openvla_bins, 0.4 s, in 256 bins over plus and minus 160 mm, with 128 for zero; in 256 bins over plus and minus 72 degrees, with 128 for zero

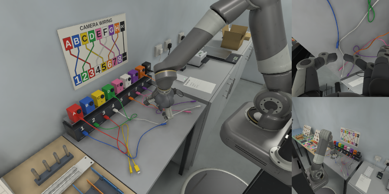R 87 81 901, 4 65 76, -42 -68 60, 16, tips 0 -21 158, 30 119 162, 0 19 160, -30 125 157. Base. Camera 1558, 1 -80 -60

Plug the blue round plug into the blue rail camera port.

137 142 148 128 134 133 27 128 128 128 128 130 126 128 128 128 128 128 128 128 128 128
